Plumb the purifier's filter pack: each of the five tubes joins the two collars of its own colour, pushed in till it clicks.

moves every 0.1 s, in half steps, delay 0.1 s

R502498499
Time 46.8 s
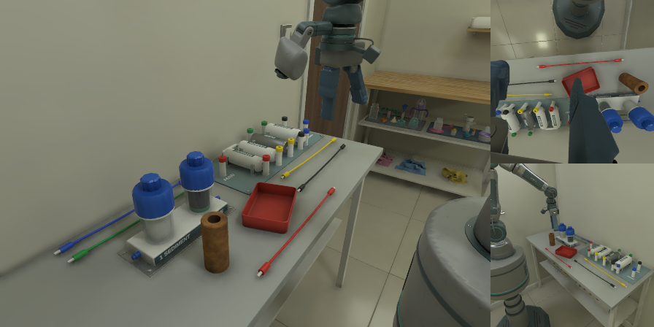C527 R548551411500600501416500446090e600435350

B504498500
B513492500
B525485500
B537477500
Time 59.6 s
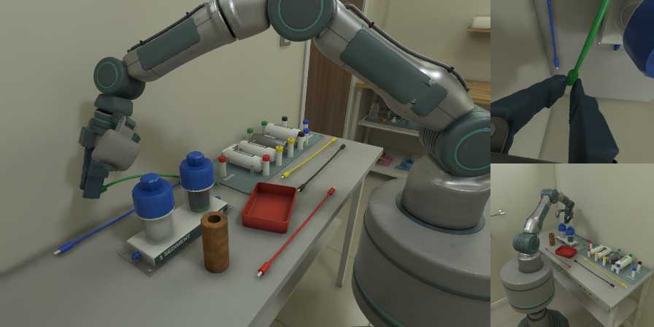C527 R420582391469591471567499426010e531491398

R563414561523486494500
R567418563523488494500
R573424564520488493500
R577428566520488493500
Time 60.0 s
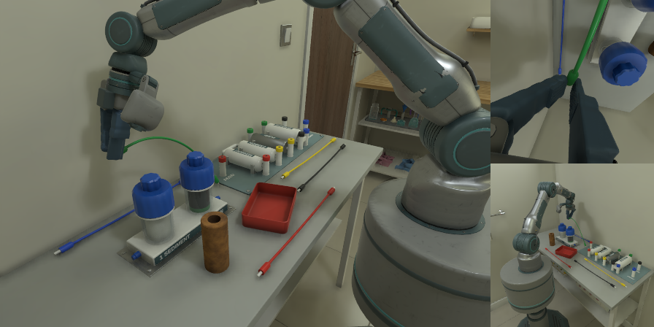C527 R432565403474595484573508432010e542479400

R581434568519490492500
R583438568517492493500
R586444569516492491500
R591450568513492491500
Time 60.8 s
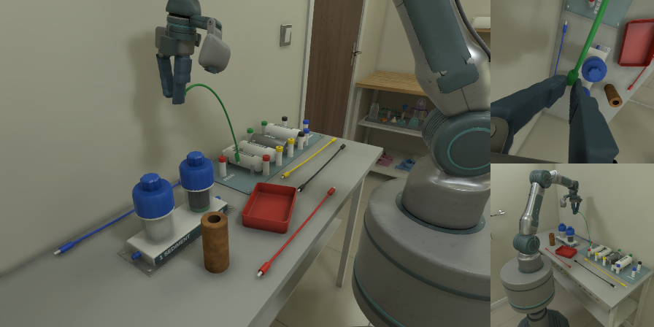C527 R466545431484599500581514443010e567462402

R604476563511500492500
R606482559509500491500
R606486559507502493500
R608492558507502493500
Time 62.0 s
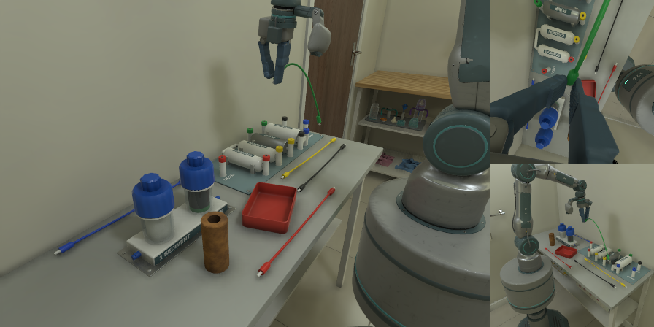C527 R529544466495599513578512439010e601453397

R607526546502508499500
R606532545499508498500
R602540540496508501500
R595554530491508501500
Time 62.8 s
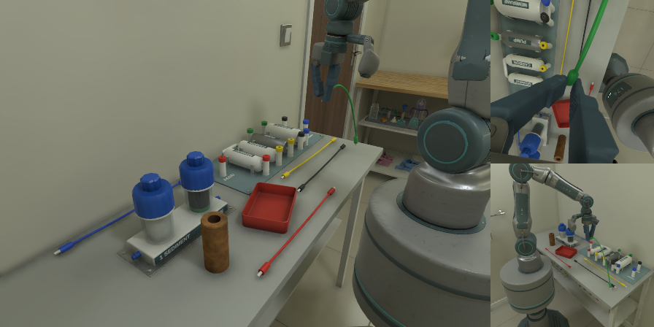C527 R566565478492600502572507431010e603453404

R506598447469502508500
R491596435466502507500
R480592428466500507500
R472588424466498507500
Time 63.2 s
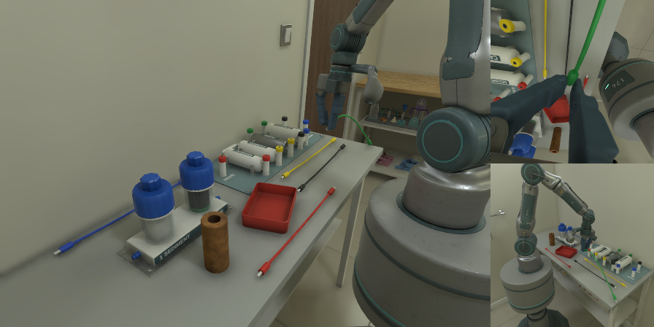C527 R566585467487597480571495430010e598457419

R470586423467500509500
R467582423467500509500
R466578421467500509500
R464570425469500508500
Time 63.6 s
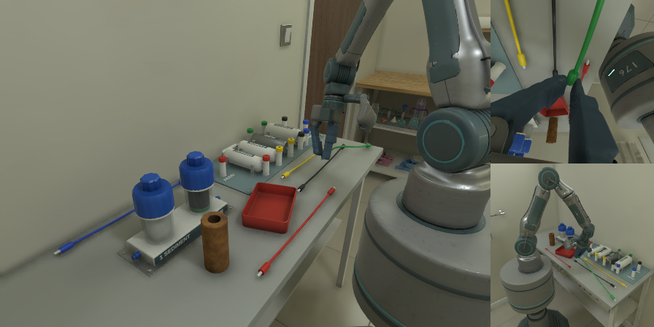C527 R560603452483589457572482433010e589467436

R465562431472500505500
R474550443476500505500
R479538454481500504500
R485524469488500504500
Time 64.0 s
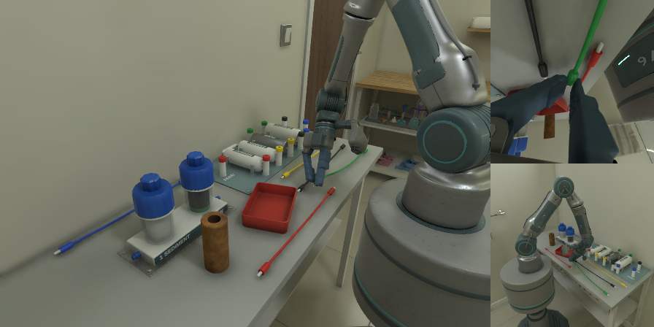C527 R553616439480578441573472438010e580477449

R490514480494500502500
R496506491
R499500496498500501500
R500498500
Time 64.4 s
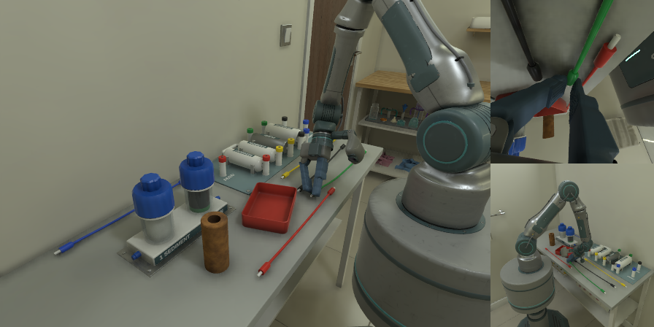C527 R552619435479575438574470439010e578480451

hold
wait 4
R499498498
hold
hold
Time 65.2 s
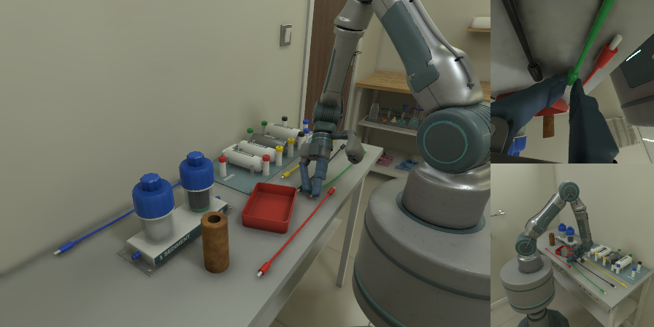C527 R551619435479575437574470440010e578480451

hold
R500498497500500500517
hold
hold
R502500499
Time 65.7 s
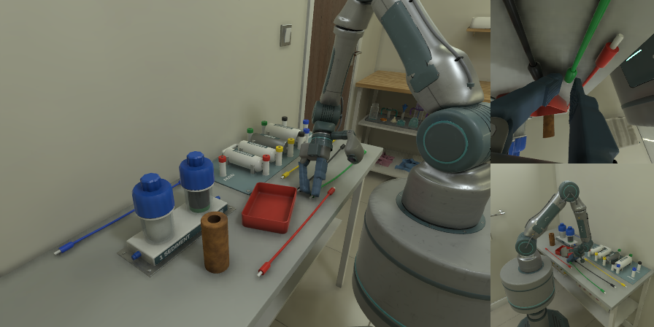C527 R551618435479575437574470440027e578480451

R502496499
R505488497
R505468494
R505446494
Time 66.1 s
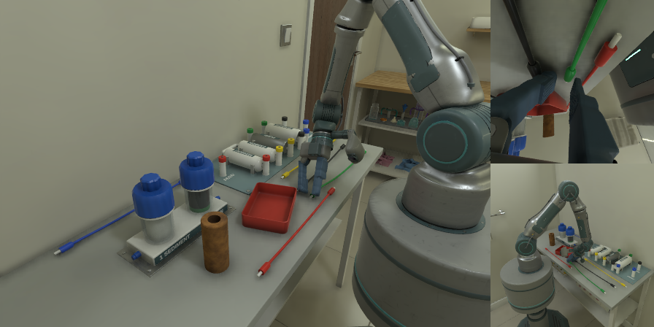C527 R552617435479575437574470440027e579478449

R504440495
R502450496
R502468499
hold
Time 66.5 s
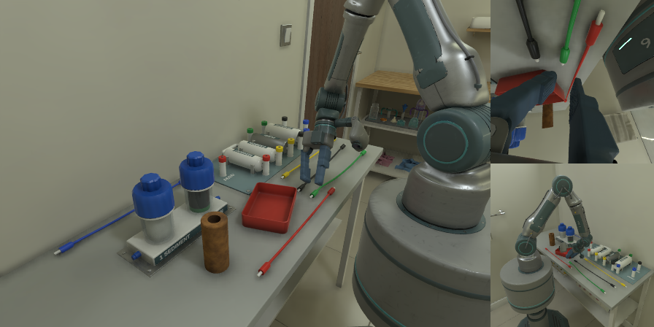C527 R552607434479575437574470440027e583471441

R500496500
hold
hold
R508498504506500498517
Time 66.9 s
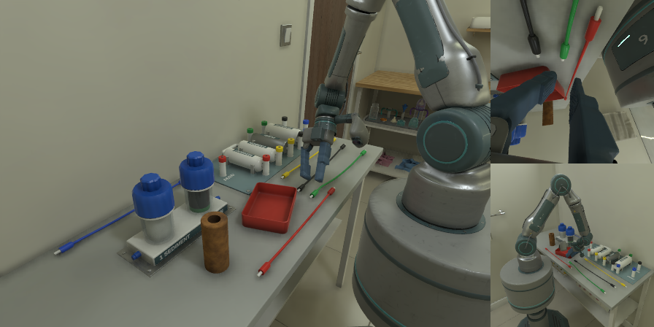C527 R552606435479575437574470440027e583471441

R519498513512498496500
R531496527521498492500
R544496537527496490500
R553496546532496487500
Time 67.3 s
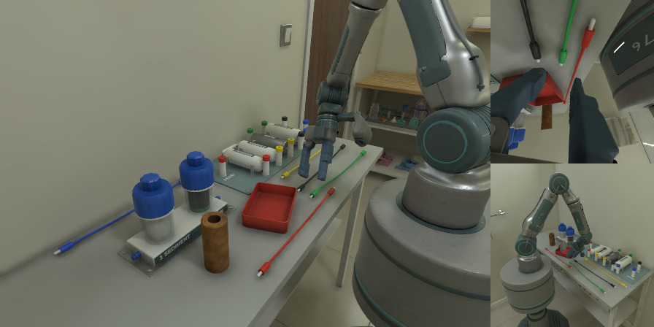C527 R557606439483582445573474437044e587467436

R558496550536496484500
R557496552537494483500
R558496554539492482500
R561496557539492482500
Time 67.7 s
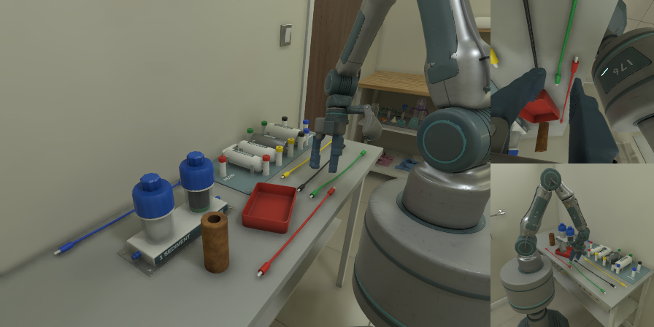C527 R568605449493594466574482435044e592462428

R562494559536494482500
R566492561535494480500
R568490564536492479500
R568490564535492477500
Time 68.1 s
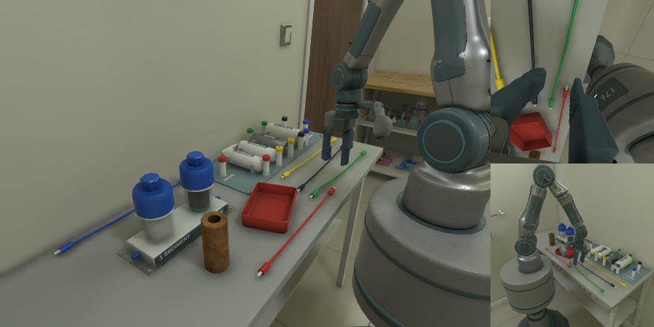C527 R580604462505599490575489434044e596459423

R568488567535492477500
R566488571534492476500
R566486571533492474500
R566484571532492472500
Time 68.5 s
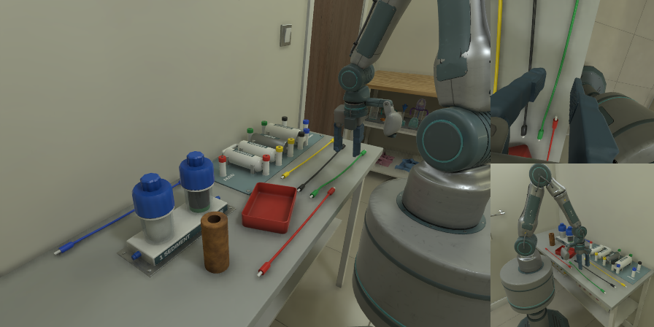C527 R594602476520597514577493436044e598458422

R566484571531492471500
R565484569531494471500
R562486569531494471500
R562488566532494469500
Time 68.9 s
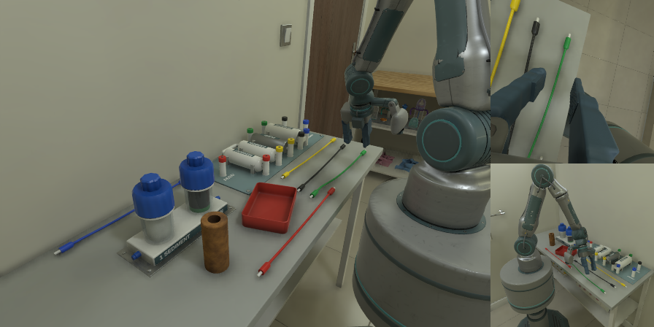C527 R607600490536587534578491438044e597460427

R563490563531494468500
R559494559531494471500
R553500553531494471500
R541508544529494472500
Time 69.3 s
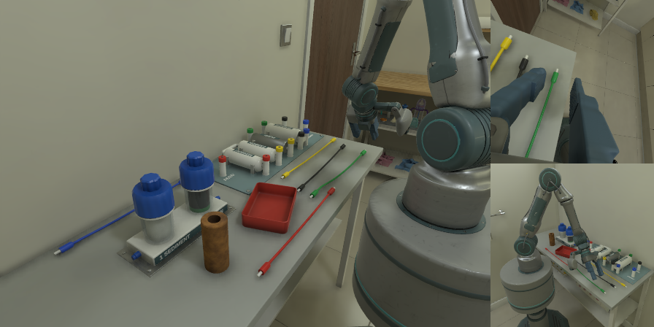C527 R618599503550570551579488440044e595466438

R527514535529494475500
R514514522523496481500
R505512511517498486500
R501504504
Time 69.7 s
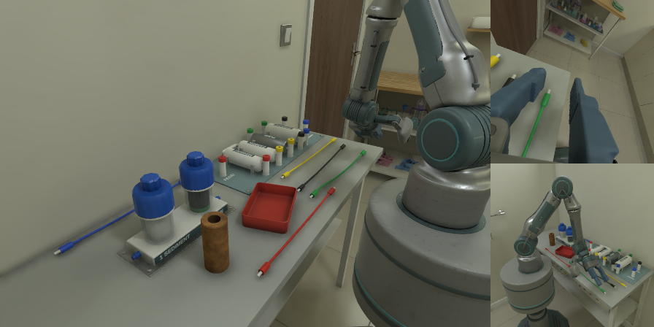C527 R623602509557552563579487440044e591476451

hold
hold
hold
hold
R494508499500500500479
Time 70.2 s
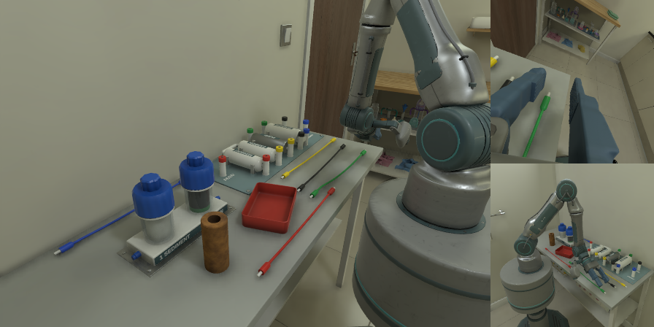C527 R623602510558550564579486440044e590477452

R487518499
R477534502500502500500
R471542504
R472538503502502499500
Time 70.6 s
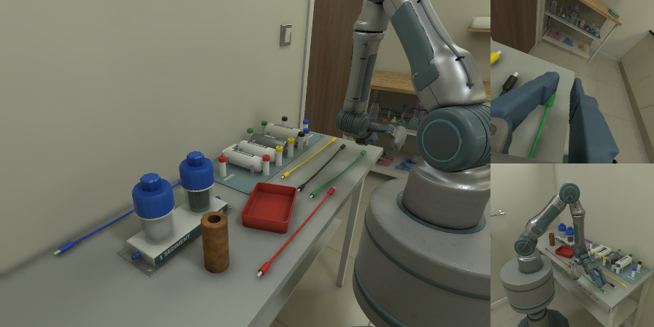C527 R619609511559550564578486439023e585483457

R482526498
R492512499
hold
R499498498
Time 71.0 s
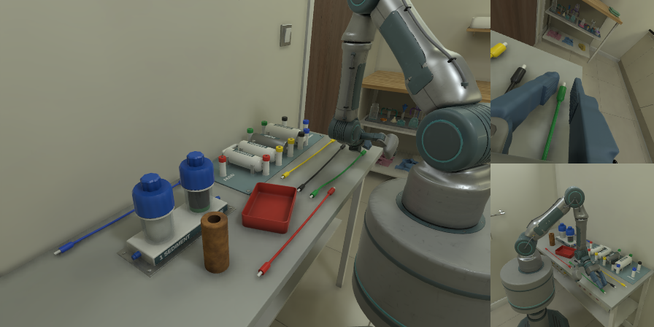C527 R617612511559549564578486438023e582487460

hold
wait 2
R502506499500502500500
R503514498
R503524498
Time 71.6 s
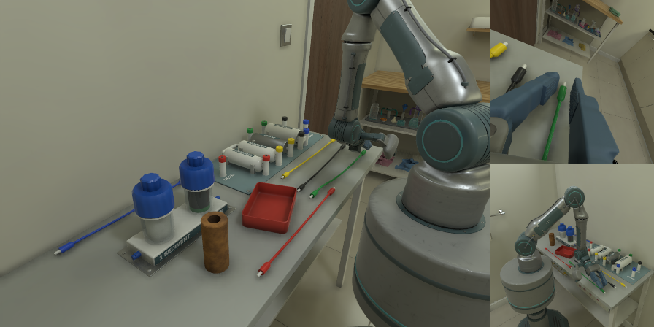C527 R617614511560549563577486438023e581488461

R503526498498500501500
R502522499
R500514500
R499506498
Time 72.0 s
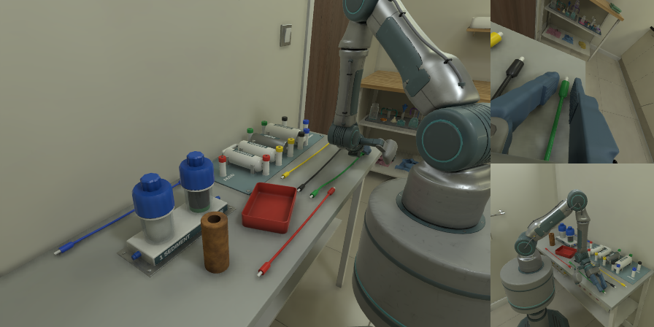C527 R617618511560550563577486438023e581492464

hold
R499504498499500498477
hold
hold
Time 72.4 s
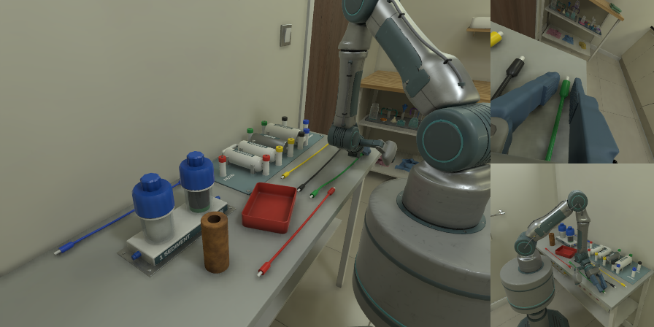C527 R617618511560549563577487437022e580493464

hold
hold
hold
hold
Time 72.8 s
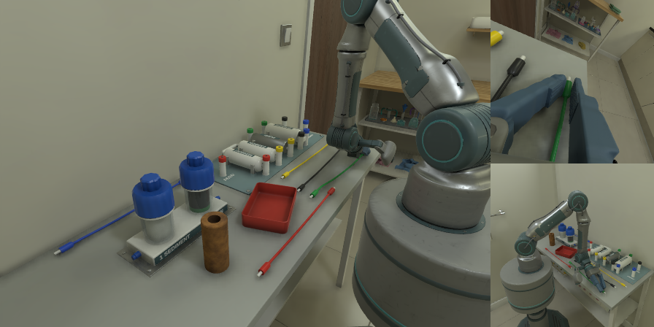C527 R617619511560549563577486438011e580493464

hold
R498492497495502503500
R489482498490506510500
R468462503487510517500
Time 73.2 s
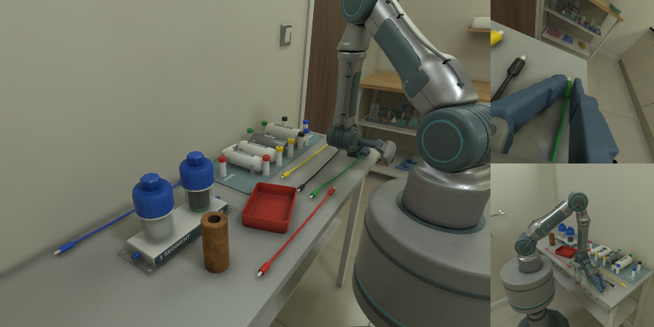C527 R617618511560551561577486437011e581490462

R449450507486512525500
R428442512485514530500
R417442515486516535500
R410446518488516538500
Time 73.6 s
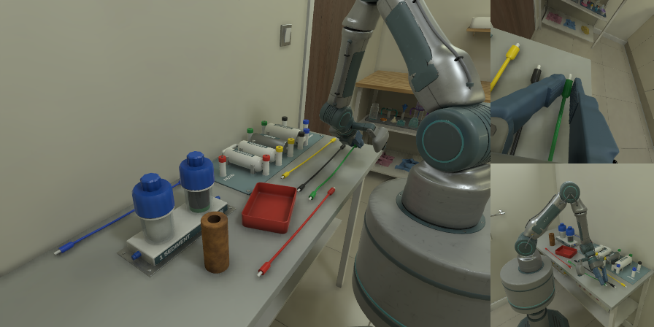C527 R606609513555567550573492432014e583476448

R412450518492516540500
R417456518492514540500
R423462516492512540500
R432466515493510542500
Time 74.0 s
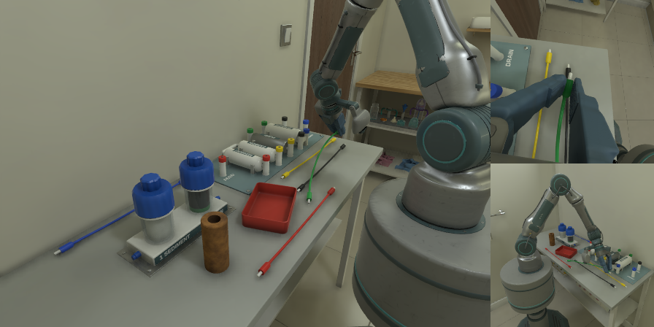C527 R588599517539583540565506424011e586469439

R439470514495510541500
R447474511495508541500
R450478509493508542500
R454480508494506543500
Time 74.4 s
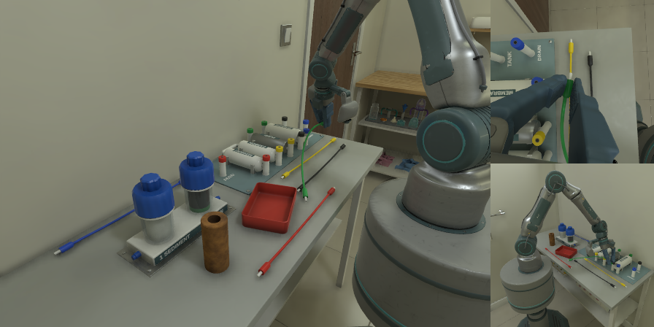C527 R576594520517592535557519420011e590466436

R459482507494506543500
R460484506494504543500
R462484505493504542500
R462484502493504542500
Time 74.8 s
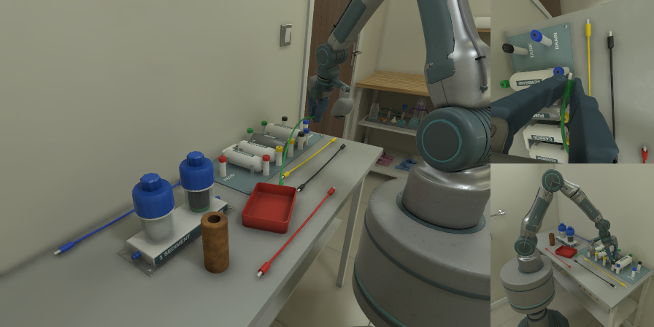C527 R567590521491595531546531417011e595465435

R462484502493504542500
R460484502493504542500
R457484501491504543500
R453482499491504543500
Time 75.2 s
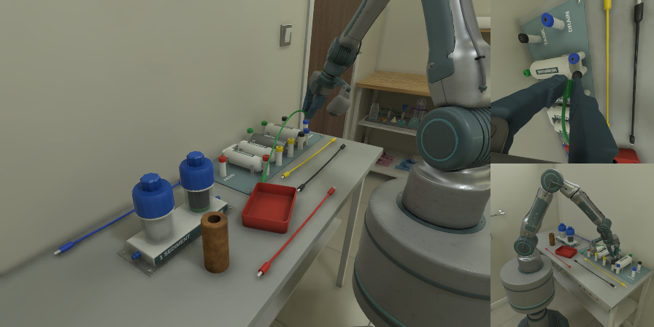C527 R559587523466590527534539414011e598465438

R450480499489506543500
R443478499488506541500
R437476501485504540500
R428476502484504539500
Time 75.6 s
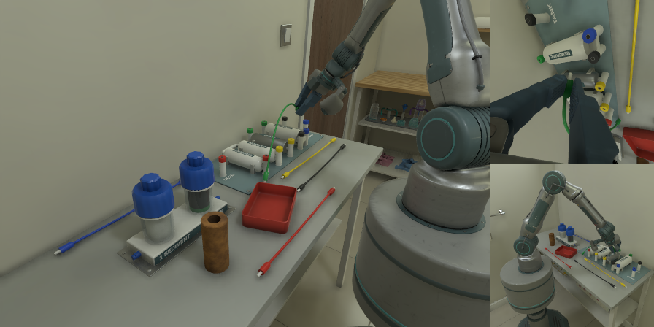C527 R548584523443579522519539410011e599468442

R423474509481504538500
R421478524478502535500
R428482547477498534500
R444492572478494528500
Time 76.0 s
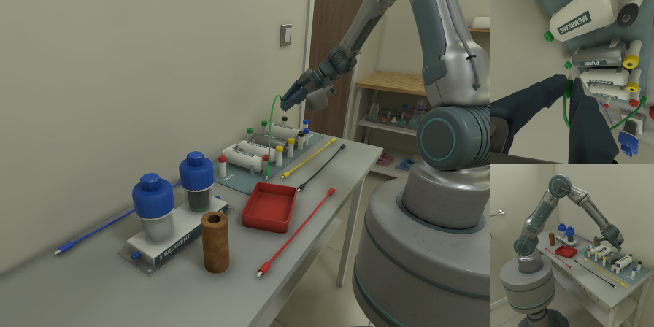C527 R533579527425565513509530405011e596475452

R464500590482492523500
R483508596483492514500
R492514589482492506500
R498514566484496499500
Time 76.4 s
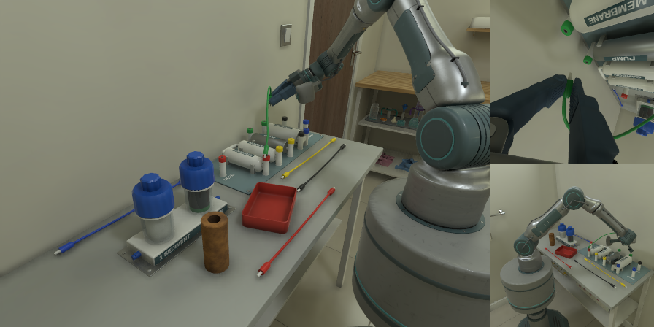C527 R526580545417556500512518402011e595494469

R499510540489500495500
R499502516
R500498503499500498500
hold
